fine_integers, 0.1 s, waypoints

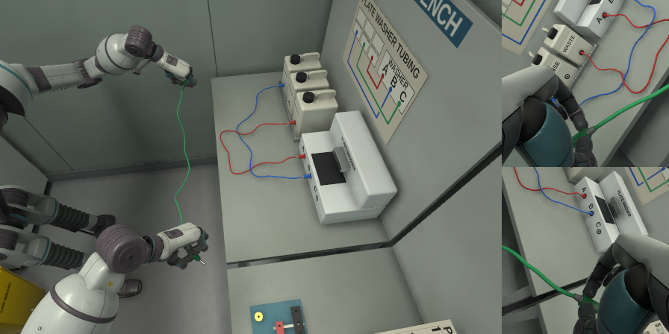R 607 -341 1072, 18 -26 -95, 82 57 0, 0, tips 25 43 134, 28 71 135, 9 56 79. L 621 407 1069, 12 29 -95, -93 36 -1, 0, tips 24 -43 134, 28 -71 135, 9 -56 79. Base. Camera 721 -618 1894, 10 55 -83, 98 -18 -1
60709,-34128,107171,13277,25182,-2116,12,2467,4284,13363,2779,7119,13514,886,5554,7856,62099,40735,106935,-16278,23580,2475,34,2447,-4271,13362,2791,-7131,13537,900,-5560,7862,0,0,0

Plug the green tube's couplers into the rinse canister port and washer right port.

60526,-35111,111171,13277,25185,-2116,0,2504,4931,13120,2880,6216,13111,887,5559,7841,62282,41718,110935,-16373,23485,2559,2,2525,-4897,13144,2913,-6326,13040,897,-5558,7873,48,6,-2
